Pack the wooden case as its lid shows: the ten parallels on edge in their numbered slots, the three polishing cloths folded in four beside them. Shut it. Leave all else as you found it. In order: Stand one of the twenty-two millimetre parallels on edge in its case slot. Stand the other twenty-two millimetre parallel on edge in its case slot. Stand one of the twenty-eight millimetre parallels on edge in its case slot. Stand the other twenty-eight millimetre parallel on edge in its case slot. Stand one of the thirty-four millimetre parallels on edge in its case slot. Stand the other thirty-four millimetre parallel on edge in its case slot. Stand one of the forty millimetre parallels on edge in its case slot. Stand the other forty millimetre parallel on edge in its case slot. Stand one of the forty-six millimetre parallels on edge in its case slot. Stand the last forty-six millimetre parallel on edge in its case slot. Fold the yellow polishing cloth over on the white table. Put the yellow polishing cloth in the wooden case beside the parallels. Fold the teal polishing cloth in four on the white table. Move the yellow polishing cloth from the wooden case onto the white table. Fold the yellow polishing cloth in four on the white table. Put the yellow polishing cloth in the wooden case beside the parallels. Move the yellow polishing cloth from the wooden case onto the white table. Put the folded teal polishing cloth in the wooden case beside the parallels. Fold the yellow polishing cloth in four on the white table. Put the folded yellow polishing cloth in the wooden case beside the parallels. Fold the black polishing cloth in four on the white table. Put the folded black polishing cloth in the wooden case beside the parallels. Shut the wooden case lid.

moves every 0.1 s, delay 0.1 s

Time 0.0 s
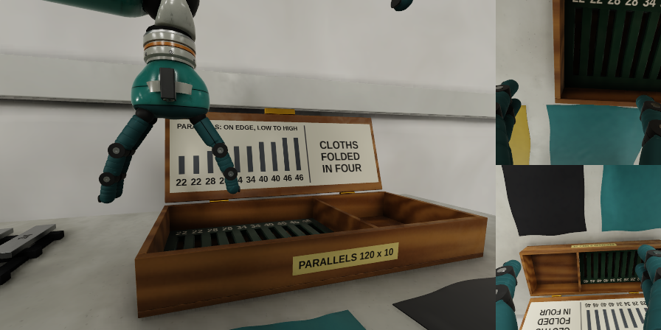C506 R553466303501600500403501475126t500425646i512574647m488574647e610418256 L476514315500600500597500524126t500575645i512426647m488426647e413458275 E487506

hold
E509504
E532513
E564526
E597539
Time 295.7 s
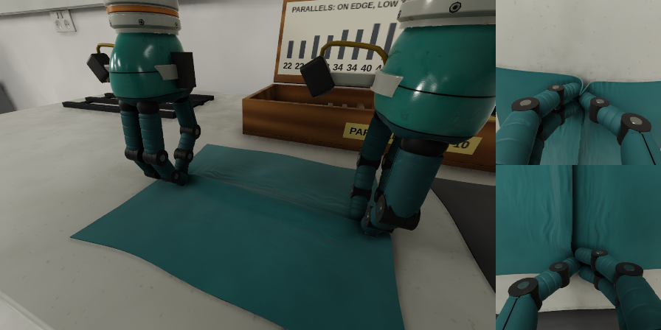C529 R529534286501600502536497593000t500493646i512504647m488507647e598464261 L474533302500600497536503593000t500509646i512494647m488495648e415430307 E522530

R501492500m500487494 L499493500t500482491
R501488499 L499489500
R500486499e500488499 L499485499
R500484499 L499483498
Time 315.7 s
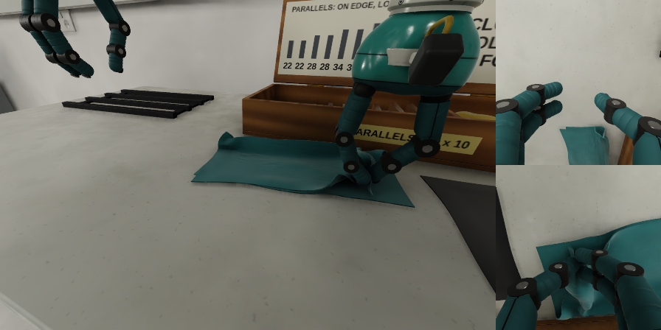C529 R535531302498600501407498536000t500492645i512505646m488506646e598465261 L445505326500600500536500593036t500527646i512474647m488474646e384432286 E522530

Rt500487500i500515500m500514500
Rt500492500i500510500m500509500
Ri500504500
hold
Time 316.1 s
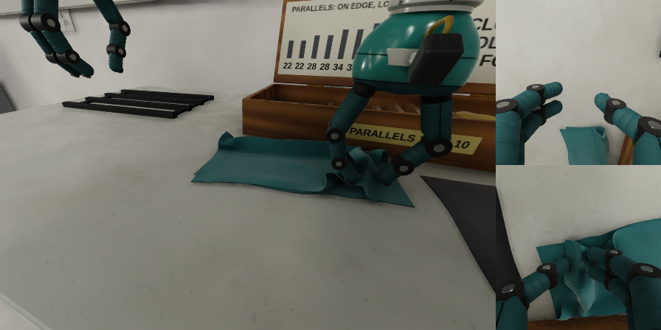C529 R535531302498600501407498536021t500480645i512519646m488518646e598465261 L445505326500600500536500593036t500527646i512474647m488474646e384432286 E522530

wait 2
R500499500
R500497500t500496500i500503500m500503500
R500494500
R500491500t500496500i500505500m500505500
R501488501t500496500i500505500m500505500
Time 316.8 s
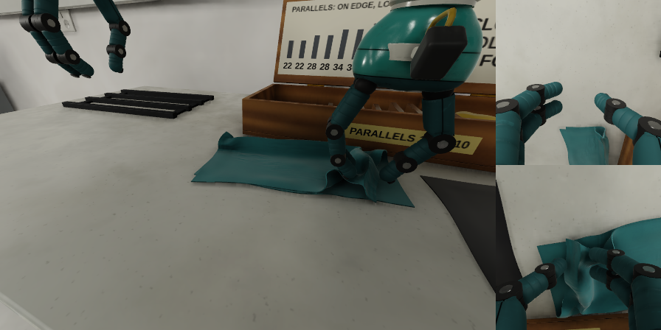C529 R535529302498600501407498536026t500477645i512521646m488521646e598464261 L445505326500600500536500593036t500527646i512474647m488474646e384432286 E522530

R502485502t500496500i500505500m500505500
R503483504
R504481505t500497500i500503500m500503500
R505482505
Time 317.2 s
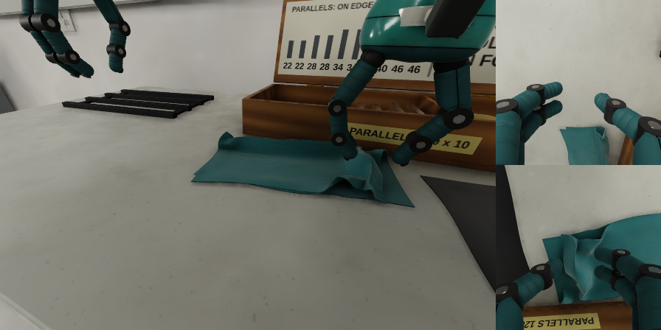C529 R536523302498600501407498536036t500473645i512526646m488526646e599461261 L445505326500600500536500593036t500527646i512474647m488474646e384432286 E522530

R504484505
R503489503
R501495502
R500499501
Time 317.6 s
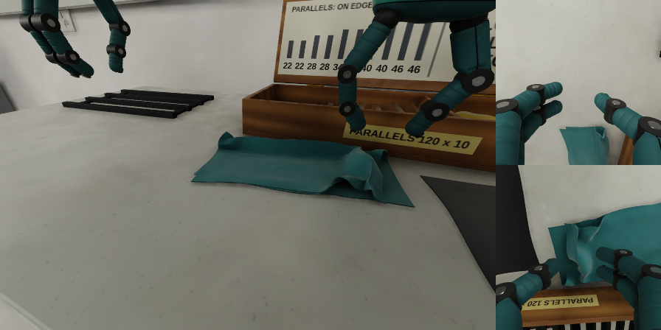C529 R537516304498600501407498536039t500471645i512528646m488528646e599458260 L445505326500600500536500593036t500527646i512474647m488474646e384432286 E522530

hold
R500500500
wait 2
R501499500 L501500500500499500500
R503497499 L502501500500497500500e503496501
R507494498 L505502499500494500500
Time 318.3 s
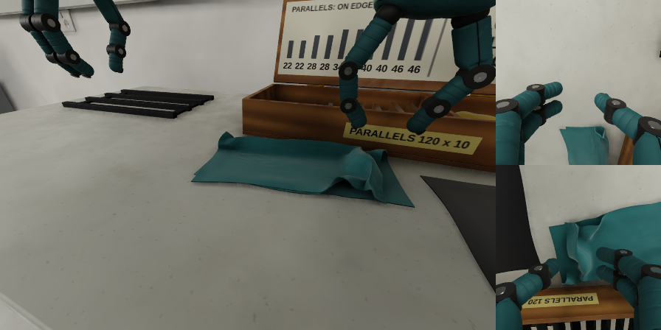C529 R538516305498600501407498536039t500471645i512528646m488528646e599457260 L445505326500600500536500593036t500527646i512474647m488474646e384431286 E522530

R511490498 L509502497500491500500
R514486498 L512503496499487500500
R516483497 L514504497500485500500i500499500m500499500
R519483496 L515504497500483499500
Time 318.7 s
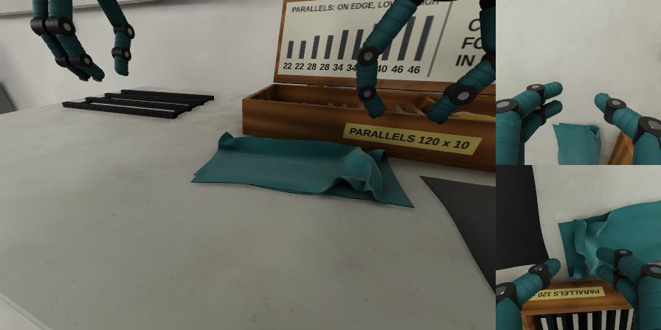C529 R542511304498600501407498536039t500471645i512528646m488528646e602455258 L449506325500600499522501597036t500527646i512474647m488474646e387430288 E522530

R521486495 L515504496500483499500
R522489495e514492485 L515504496500483500500
R523493494e514493484 L515505496500483500500
R524496493 L515505496499483499500
